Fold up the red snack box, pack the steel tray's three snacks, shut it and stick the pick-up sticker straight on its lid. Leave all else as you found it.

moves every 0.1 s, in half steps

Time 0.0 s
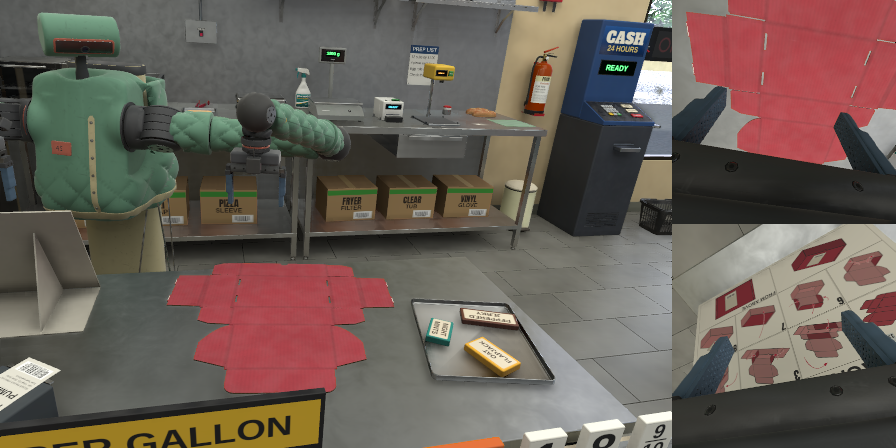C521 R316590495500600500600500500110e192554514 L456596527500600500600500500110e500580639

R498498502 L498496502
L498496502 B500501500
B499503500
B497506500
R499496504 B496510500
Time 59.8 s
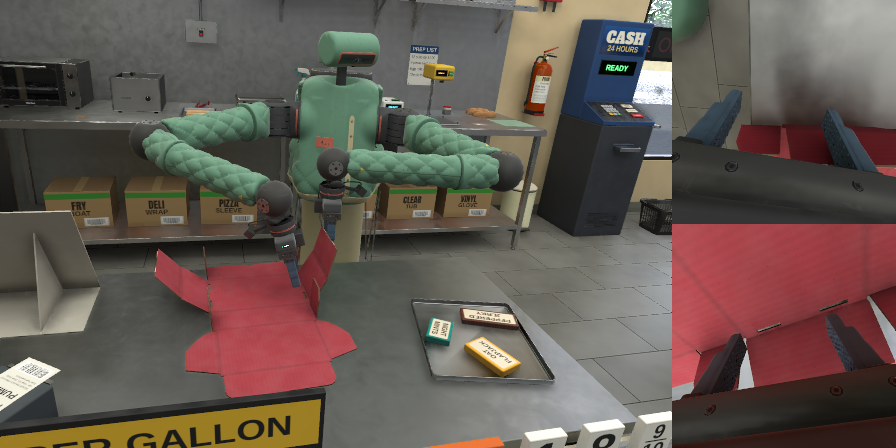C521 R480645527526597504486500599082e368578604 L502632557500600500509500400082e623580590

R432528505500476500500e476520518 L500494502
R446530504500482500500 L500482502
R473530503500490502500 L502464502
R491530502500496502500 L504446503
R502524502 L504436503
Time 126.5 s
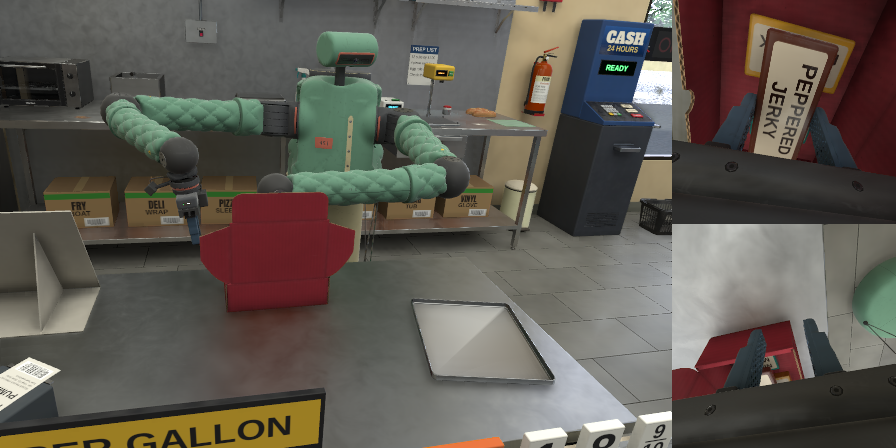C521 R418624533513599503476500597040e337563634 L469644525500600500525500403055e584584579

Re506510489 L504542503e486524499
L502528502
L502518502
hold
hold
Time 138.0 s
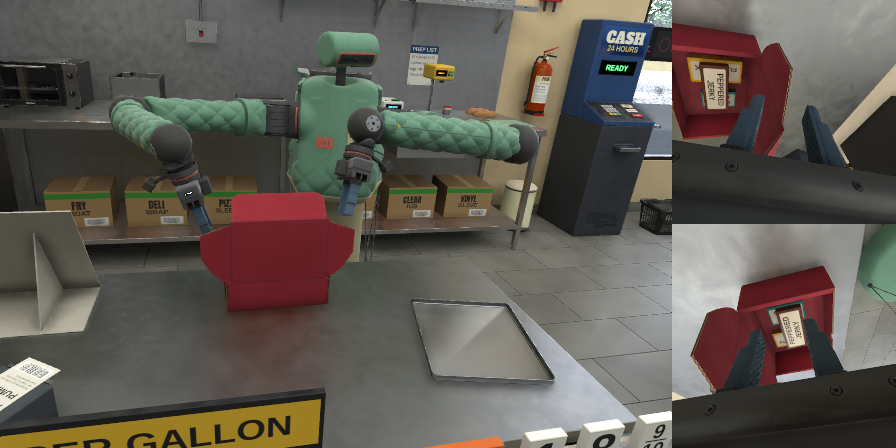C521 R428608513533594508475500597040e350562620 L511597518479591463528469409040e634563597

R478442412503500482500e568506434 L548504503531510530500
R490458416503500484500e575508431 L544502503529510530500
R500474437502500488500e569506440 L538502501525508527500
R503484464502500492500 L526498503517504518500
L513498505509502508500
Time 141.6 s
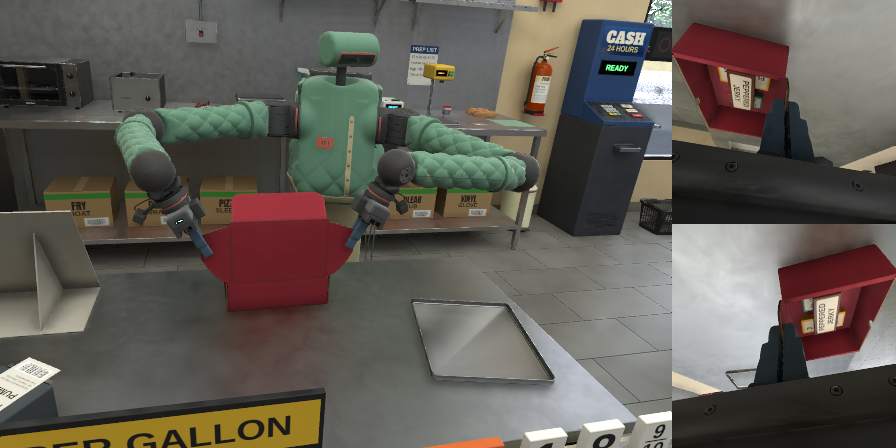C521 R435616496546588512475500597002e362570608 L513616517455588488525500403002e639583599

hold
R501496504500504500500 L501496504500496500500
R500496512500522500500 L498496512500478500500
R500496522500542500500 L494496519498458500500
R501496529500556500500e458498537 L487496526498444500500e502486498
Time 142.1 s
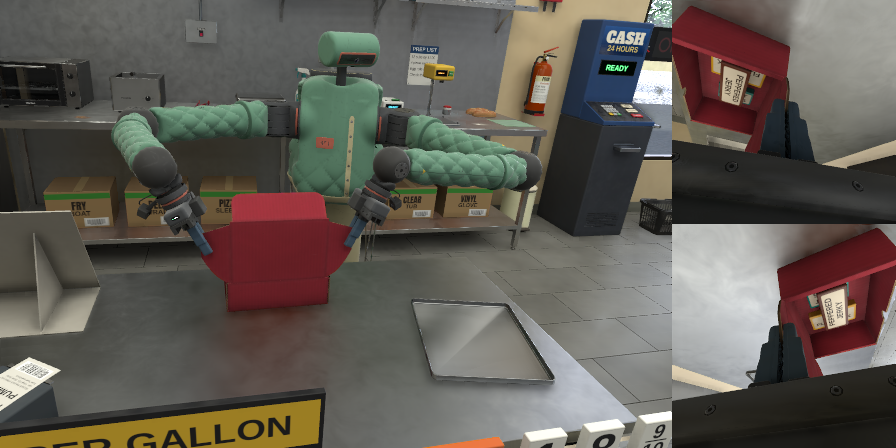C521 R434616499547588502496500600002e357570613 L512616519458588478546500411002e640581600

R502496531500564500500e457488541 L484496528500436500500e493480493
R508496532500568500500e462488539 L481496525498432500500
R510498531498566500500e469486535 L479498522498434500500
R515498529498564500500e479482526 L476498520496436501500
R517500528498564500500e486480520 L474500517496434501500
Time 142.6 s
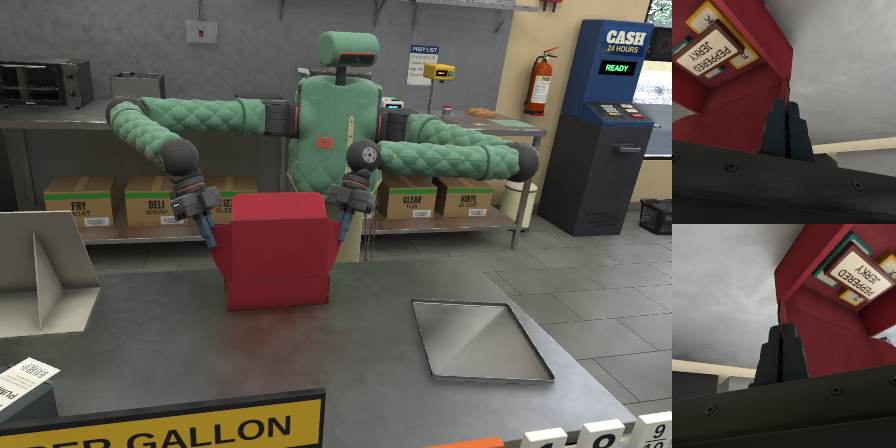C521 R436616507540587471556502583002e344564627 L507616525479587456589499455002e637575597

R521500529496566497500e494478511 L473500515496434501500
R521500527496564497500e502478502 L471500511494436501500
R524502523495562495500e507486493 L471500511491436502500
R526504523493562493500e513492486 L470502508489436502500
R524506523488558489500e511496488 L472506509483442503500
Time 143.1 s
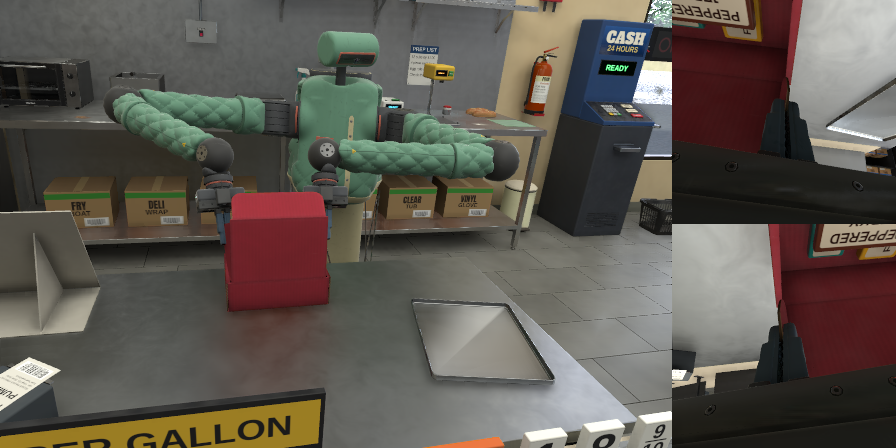C521 R442617513519583447594501535002e341558631 L499617528509583445599499515002e619573588

R520510522484550489500e509512487 L475510511477450502500
R512516523474534487500e494536501 L480514517470466498500
R505522525464518487500e478552518 L486520522460482494500
R499528526460506488500 L491526525457494492500
R497530524461500490500 L496526522459500490500
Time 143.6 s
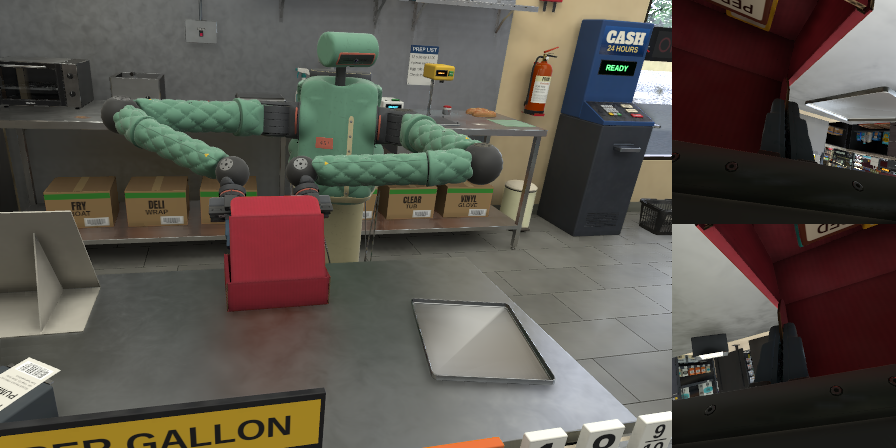C521 R443623519514560421599495514002e336567636 L494623532525561424593506536002e606575583

R497532518459496490500 L499528518458502488500
R497532516461494492500e489552514 L501528516458504486500e467510491
R497530514464494495500e488572522 L501526515464504487500e469508490
R498526512472494497500e492578519 L502522513470504488500e469506490
R498518508484496499500 L500514508481504492500
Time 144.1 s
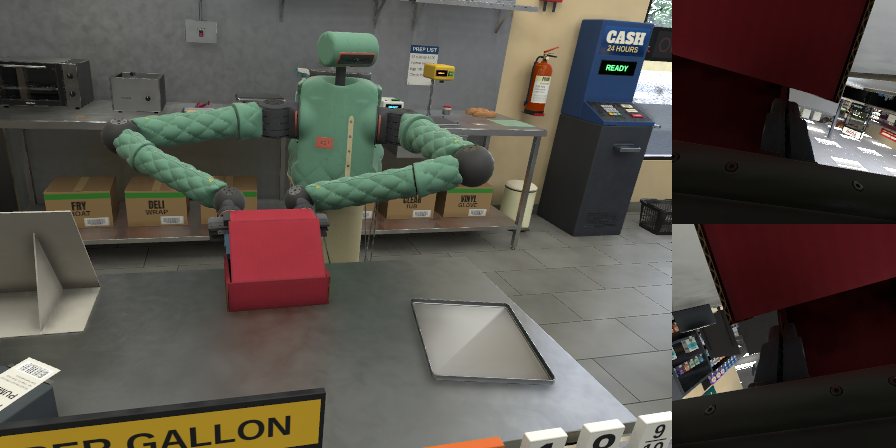C521 R442630522521529406598495520002e330586644 L494631536527530409595506530002e600576582

R501506504 L502500502
hold
R504500503502498500500
hold
hold
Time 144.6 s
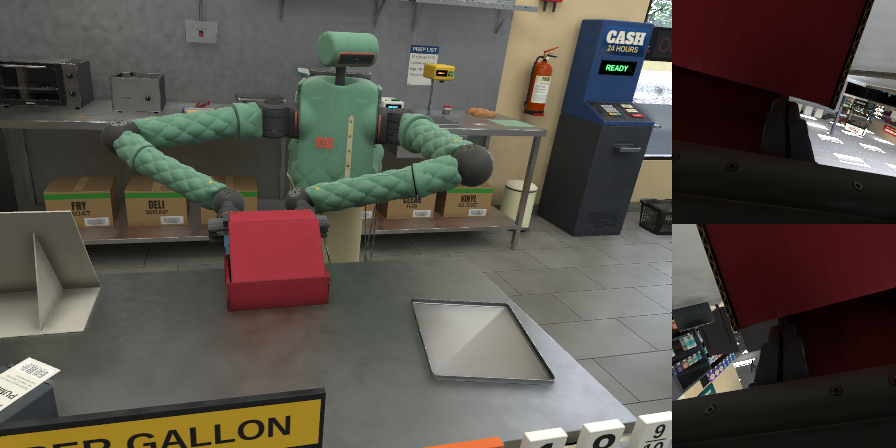C521 R442630522521529406598495520002e330587645 L494631536527529408595505530002e599576582

L500496500500500500540
L502498500500500500540
L502498502500500500540
L502498502500500500540
L502496502500500500520
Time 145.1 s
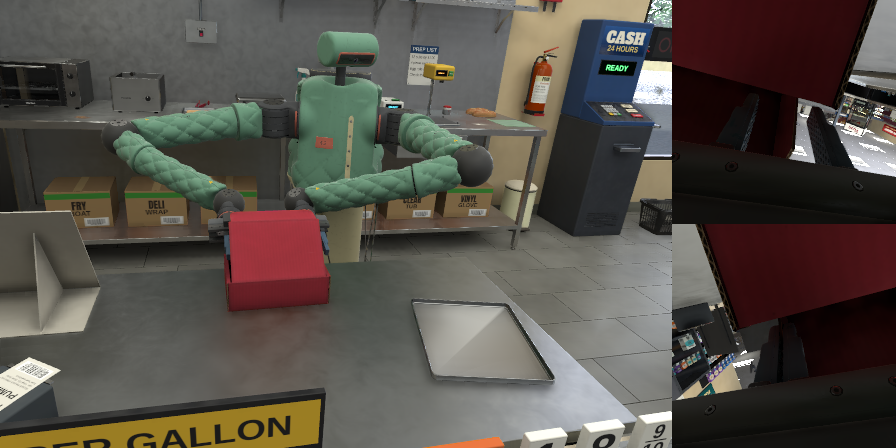C521 R442630522521529407598495520002e330587645 L494631536527529408595505530054e599576582

hold
L501496504
L496492522
L490482543500502498500
L484466562508510491500e488474498
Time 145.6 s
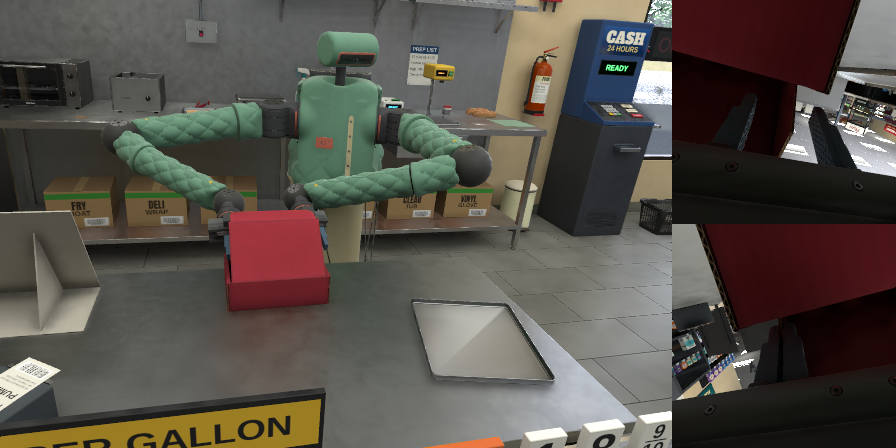C521 R442630522521529407598495520002e330587645 L493629540527529408595505530054e598576581

L480450571518520483500
L481436568525530474500
R502500500 L485434554531536467500e520424512
L482434539534540464500e524418515
L477442526536540464500e517428516
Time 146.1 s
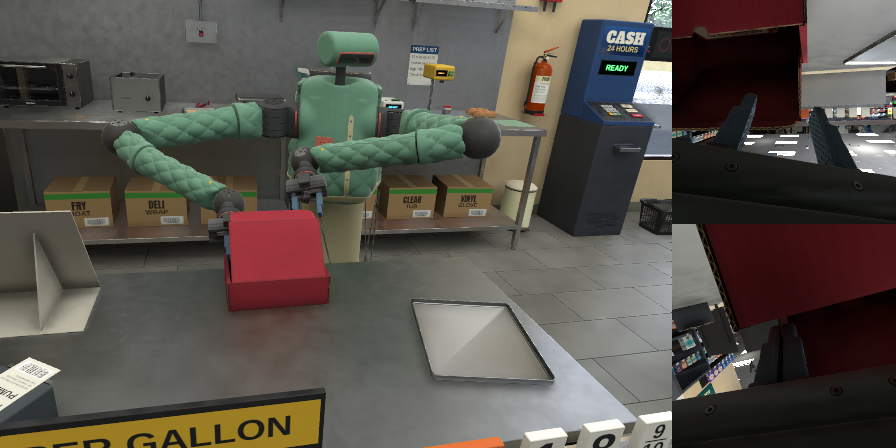C521 R442630522521529406598495520002e330587645 L487614556511546412597476499054e601557584

L470452508536540464500e509438514
L464458495535540466500e500446512
L462462486535540466500
L463462482536540464500
L461464478536540464500
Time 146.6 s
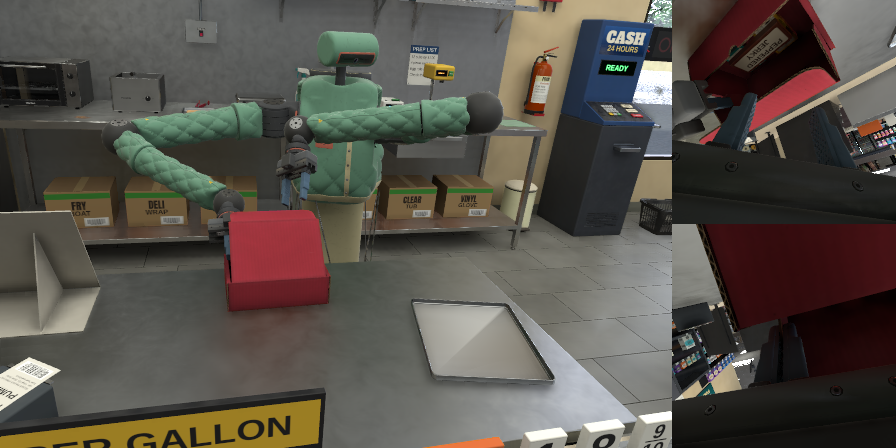C521 R442630522521528406598495521002e330587645 L476602553500574433573454449054e601541587

L462468476533540466500
L460476464533542466500
L458484453533540466500
L455498440533538466500
L457510439529536469500
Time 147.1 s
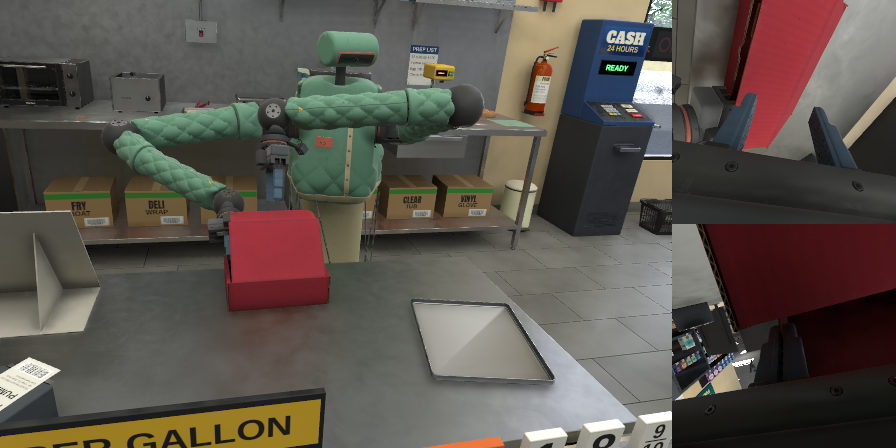C521 R442631522521528406598495521002e330587645 L464599540507591459533459415054e587537585

L475524460514524480500e437518488
L494530487500510490500
L504518501494502497500
hold
hold
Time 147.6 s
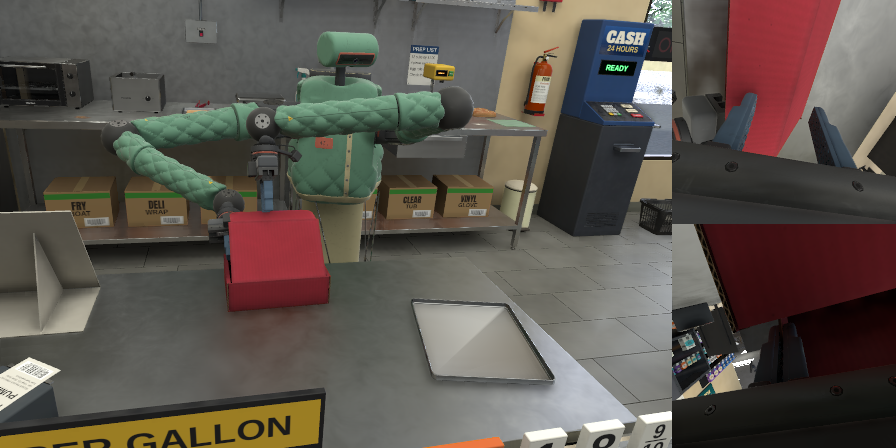C521 R442631522521528406598495521002e330587645 L462604537510591461523459412054e580538584

hold
R502500502502500500540
R502500502502500500540
R502500502502500500540
R502496502500500500540
R502496502500500500540
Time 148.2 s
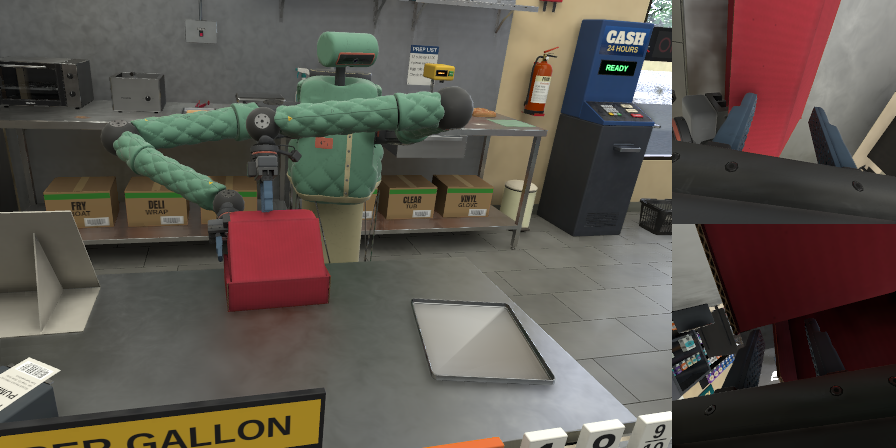C521 R442631522521529407598495521048e330587645 L462604537510591460523459412054e580538584

R502496502500500500540
R502496500500500500530
hold
R501496504
R497490524
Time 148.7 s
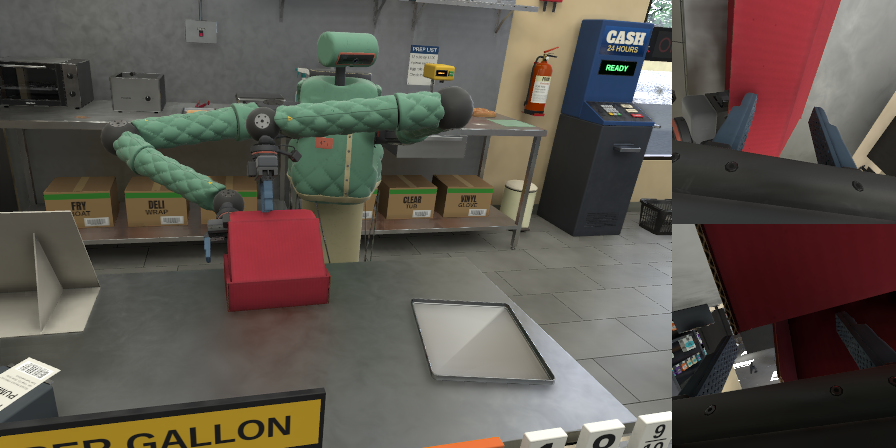C521 R442631522521529407598495521100e330587645 L462604537510591460523459412054e580538584

R490482543502500502500
R464472548507498504500
R441462543514496503500e465458564
R418456525520496504500e464444568
R410458503526496505500e475442554 Le491510496
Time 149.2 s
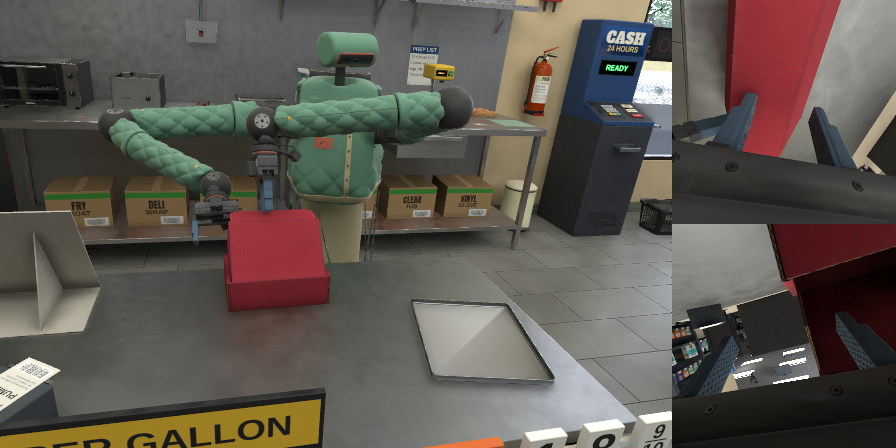C521 R429624532522538410597495522100e321579660 L462604537510591460523459412054e580538584

R427466478533496507500
R463478460539496508500
R493488442543496508500
R515496434543496508500
R526498432543496508500
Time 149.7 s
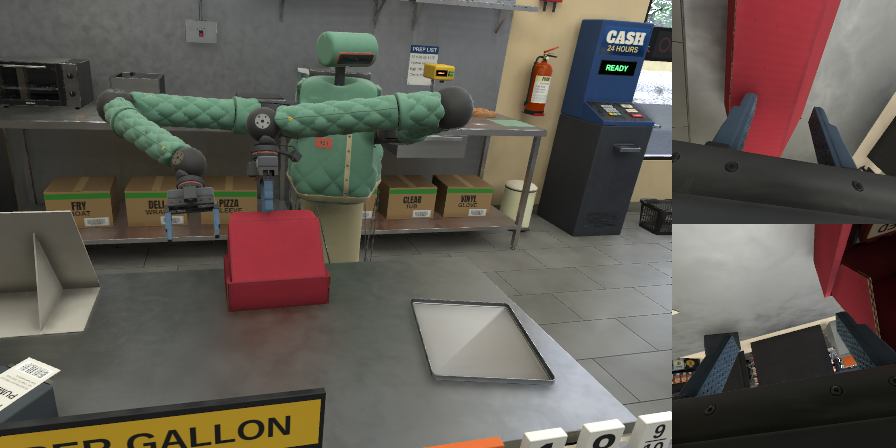C521 R420619520522568430597494524100e326563653 L462604536510591461523459412054e580538584

R525498434545494509500e573450390 L501496504
R525498436543494508500e581462388
R527496436543496508500e590474385
R534502443543496508500e595484388
R543504449543496508500e606492386
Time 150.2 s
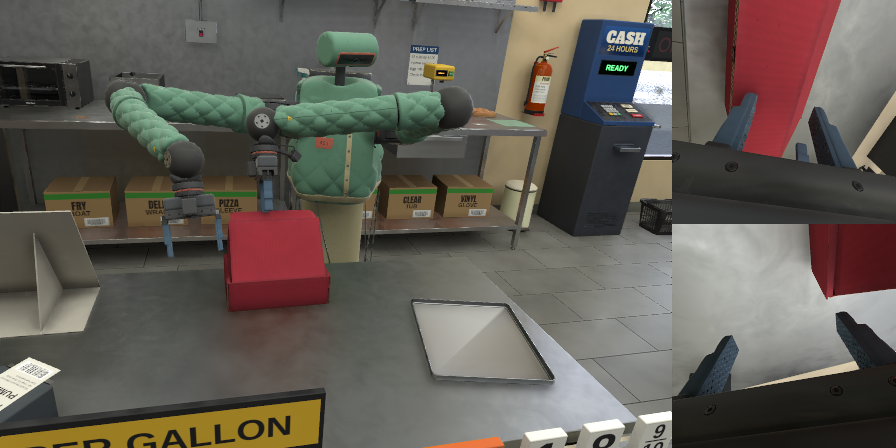C521 R427620502518592464596491526100e347552626 L462604537510591460523459412054e580538584

R561514469543496508500e609504393
R580524489541494508500e611510402
R596532500543494508500e621520401
R599534505541496508500e626526407
R600536507541496508500
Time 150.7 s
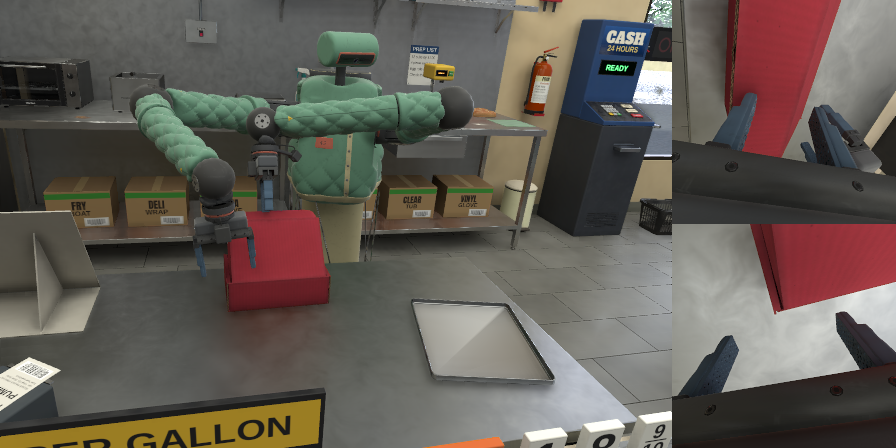C521 R448628497512599505596487526100e375552602 L462604537510591460523459412054e580538584

R597534507541494510500
R575536511533496507500
R548538516522498504500
R515536517e537536479
R503530517e519524487 L499498504
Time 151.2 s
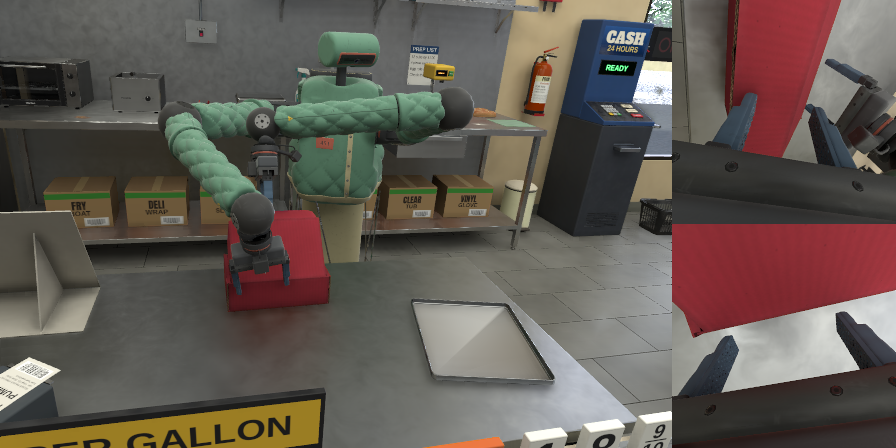C521 R465638500506595530596486526100e395560590 L462604537510591460523459412054e579538584

R498516512 L501510506494500499500
R501504506500500500500 L502526509488498498500
L502538509486498497500
L503540505484498497500
L504540499489500496500
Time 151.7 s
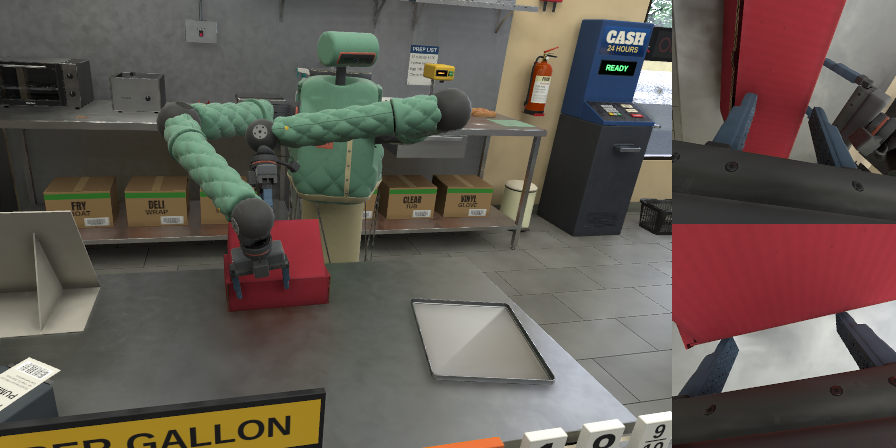C521 R465641501506595530595486526100e395561591 L462612538513587452523450417054e577539583

L506538491493500496500
L507534485
L508530481498500500500
L507528485e493522495
L505530493e491524494
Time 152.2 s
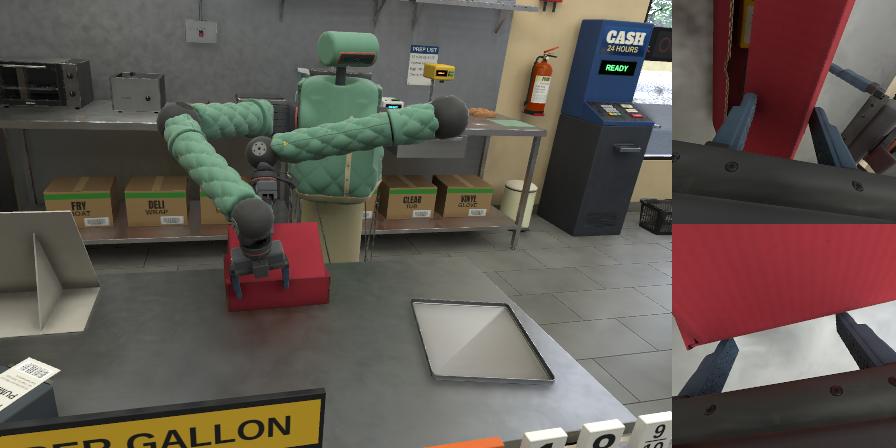C521 R464641501506595530596486526100e395561591 L463621534514585449522447418055e576544582

L502528500498500500497
L501530506500500500509
L500532508
L501530506
L502518502
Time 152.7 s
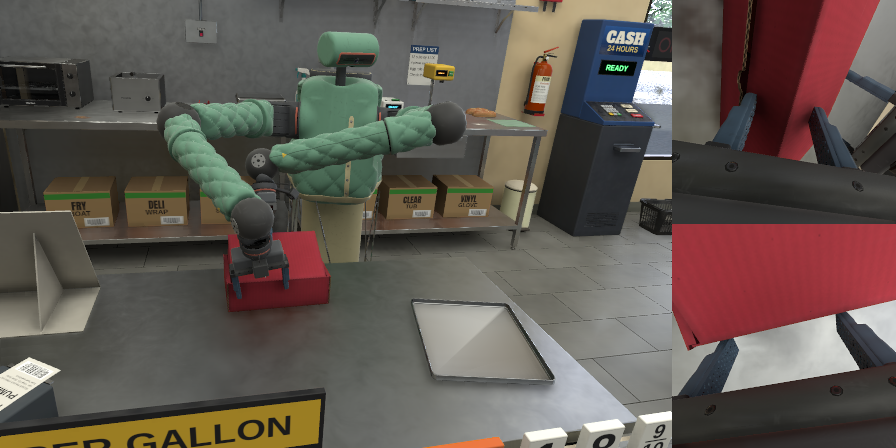C521 R464641501506595530596486526100e395561591 L462629536514585448522447418054e575548581

hold
hold
hold
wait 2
L499484516511500504508
L494468531523500507500
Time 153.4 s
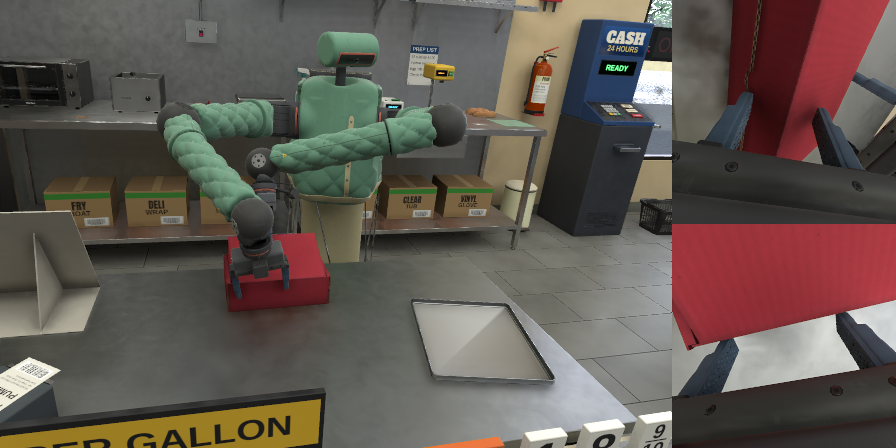C521 R464641501506595530596486526100e395561591 L462629537513586451523450417062e576549581

L492470539529500508500e509514498
L492484539533500509500e505526495
L495510527537500509500e506550491
L499532516537500511500
L501540506531500510500
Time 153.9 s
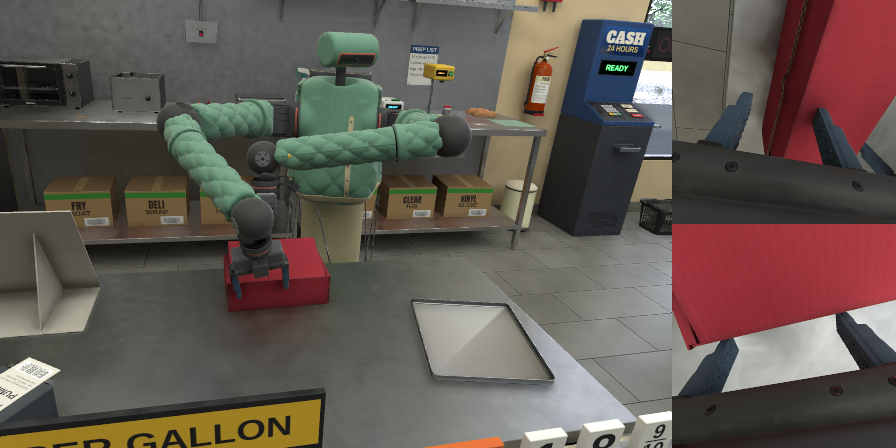C521 R464641501506595530596486526100e395561591 L460630545504598483526482405062e580555580

L502538502523500507500
L502536502514500503500
L502530502
L502516502
hold
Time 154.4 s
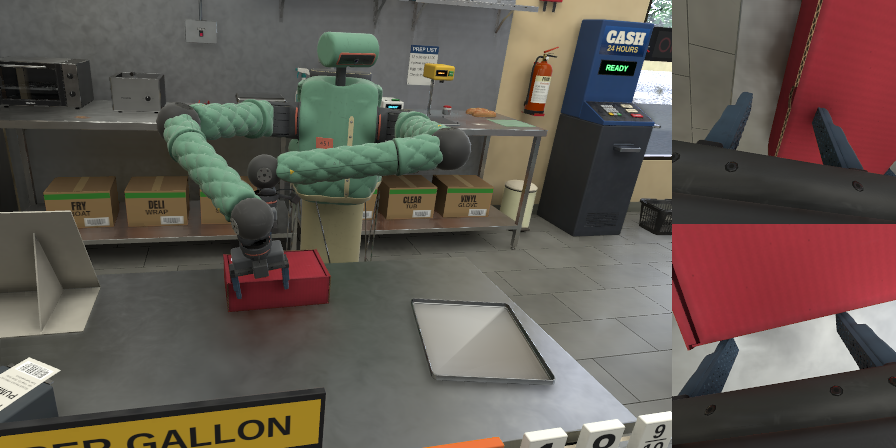C521 R464641501506595530596486526100e394561591 L460637545502600491526491404062e580564579

hold
R500474498500500500460 L501476504
R499450494500500502460 L505452505502498500500e498484502
R492424486497498504460 L525430509504488503500
R482412476495492507460e537474489 L550426514506474503500
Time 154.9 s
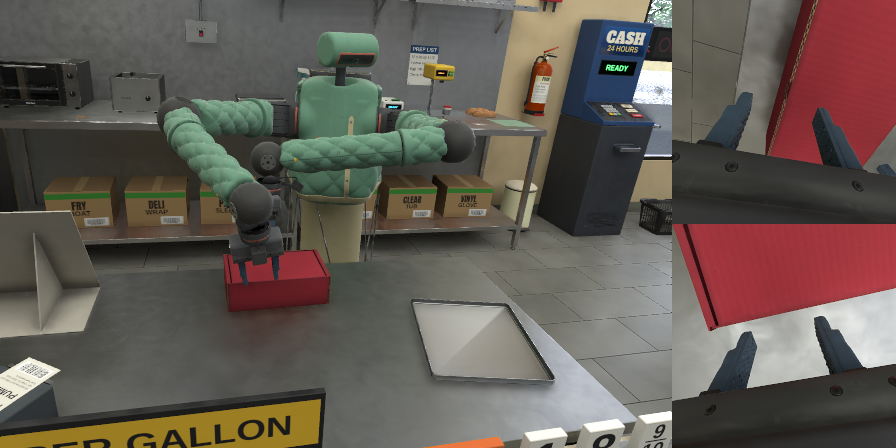C521 R463632499505595529595487527060e395557591 L462629546502600492530492405062e583559580

R457428459489484516474e545472486 L582444518510460502500
R433456444483476525500e550480483 L604468520514448503500
R419476435480472531500e548490483 L616482521515442505500
R416480431477470532500e542496486 L618484521515440505500
R417484435477470532500e537500487 L616484523516440503500
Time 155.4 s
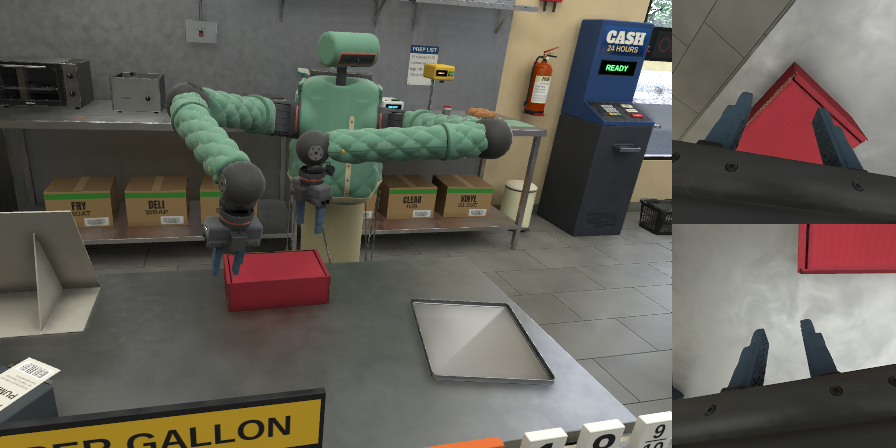C521 R444620482476597510586516549034e401547591 L491619551498600505574505433062e609556586

R413482434477470534500e535504487 L617482525516440503500
R417480435477470534500e533508486 L613482524514442503500
R419480435477470532500e529510485 L614482522514442503500
R417482433477470532500e521520488 L614484520516440503500
R418480431477468534500e509536487 L615482518516440503500
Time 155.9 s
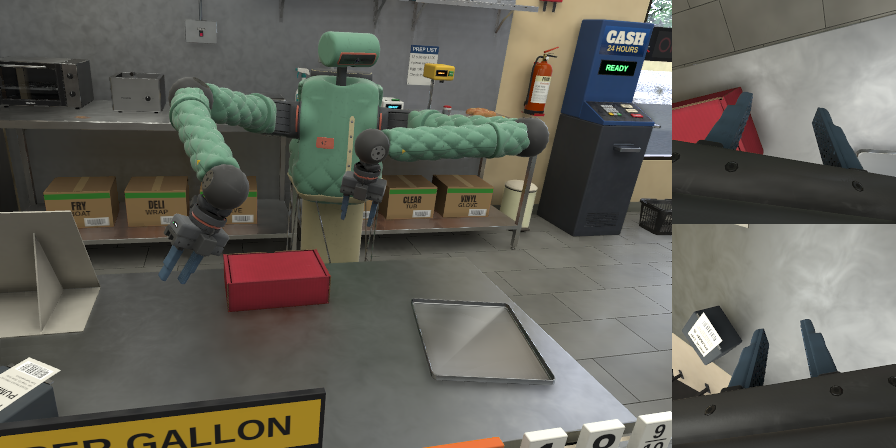C521 R422616463450584481560550563034e403544591 L523615557489598515598514484062e640557601

R420482431477468532500e504540489 L610484520516442503500
R423482436478472530500e502544490 L608482519515442505500
R437484449481476525500e498548489 L610482520515442505500
R458490465486482518500e506540489 L608482519514444503500
R475492483492490511500e515530487 L606480519514444503500
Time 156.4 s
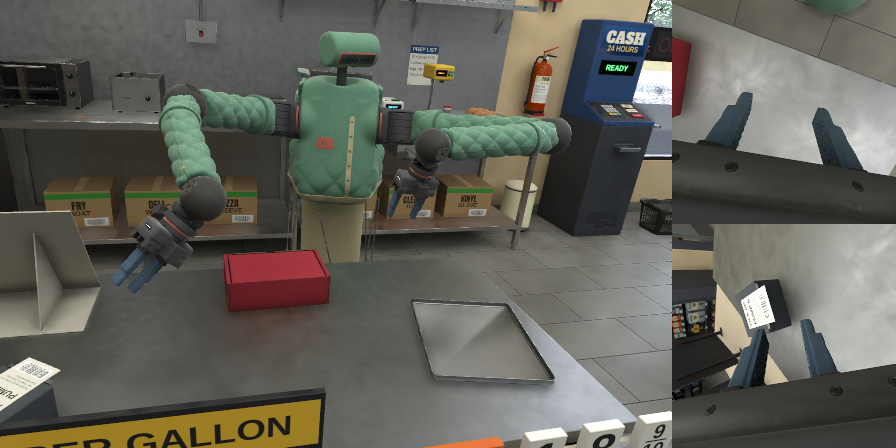C521 R406612448439567457533570563034e398549591 L553611562475595519590516540062e667559624

R491496496 L599482517514448503500
L575486513510460502500
L547490509506474501500
L522494504504486501500
hold
